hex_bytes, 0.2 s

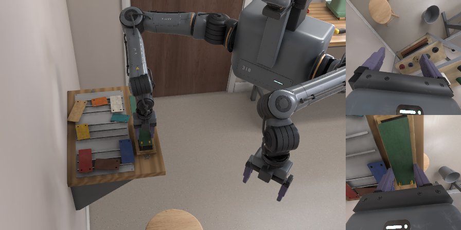R -63 1277 1139, 0 100 0, 98 0 18, 53. L 299 919 640, 0 100 0, 83 0 -56, 94. Base. Camera 1331, 3 71 70, 100 -5 0

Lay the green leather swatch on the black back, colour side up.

7F78058B380080080079B800800800800800800000800800800
